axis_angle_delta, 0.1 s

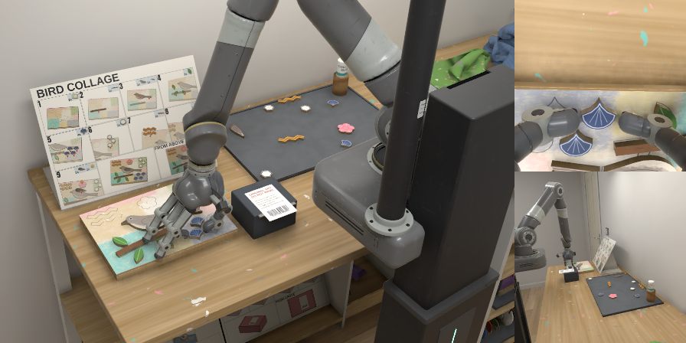R 349 330 31, 1 11 -99, 6 99 11, 37, tips 0 -32 158, 30 105 171, 0 28 161, -30 107 170. Base. Camera -720 960 1136, 64 -48 -60, -58 -81 3

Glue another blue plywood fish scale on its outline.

position: 0.1 -0.3 2.3; rotation: -0.92 0.36 -0.15 0.6; gripper: 3.7; thumb: 0.0 0.0 0.0; index: 0.0 0.0 0.0; middle: 0.0 0.0 0.0; ring: 0.0 -0.1 0.1
base: 0.0 0.0 0.0
